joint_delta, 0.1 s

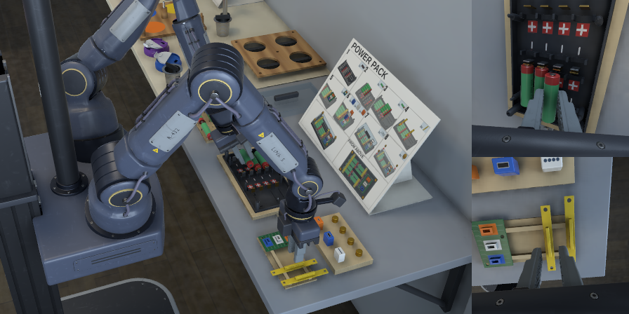R joints 5 30 -22 109 -13 35 -12, 406 -359 67, 0 0 -100, -2 -100 0, 22. L joints -28 50 -2 116 -88 25 17, 445 32 39, 38 -1 -93, -93 2 -38, 17. Torso joints 526. Base. Camera -120 -1261 1169, 30 72 -63, 93 -37 2

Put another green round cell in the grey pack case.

L498511495498481496521483 B500500500
